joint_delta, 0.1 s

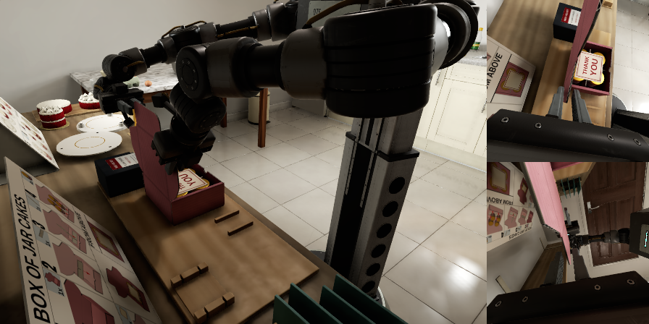R joints 77 20 -91 40 -45 86 31, 621 -92 276, -31 95 0, -95 -31 0, 19. L joints 90 37 -99 104 -46 1 -96, 558 112 202, 17 -55 -82, -95 -30 0, 16. Torso joints 777. Base. Camera 626 727 528, -31 -83 -46, -94 34 1

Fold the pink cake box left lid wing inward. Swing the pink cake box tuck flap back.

R500500503502498497500481 L498498500500502496500484
